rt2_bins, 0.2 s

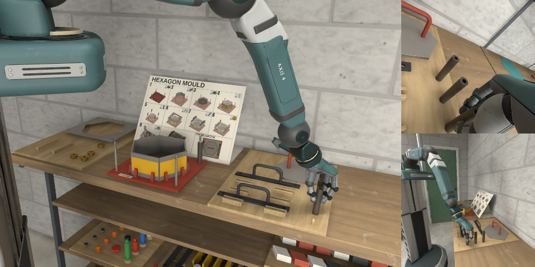R 697 -17 63, 0 0 -100, 100 -6 0, 10, tips 15 34 124, 21 60 125, 4 58 126. Base. Camera 89 -681 553, 34 87 -35, 94 -35 3

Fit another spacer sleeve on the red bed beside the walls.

0 128 128 137 128 128 128 255 128 128 128 128 128 128 128 127 128 128 128 128
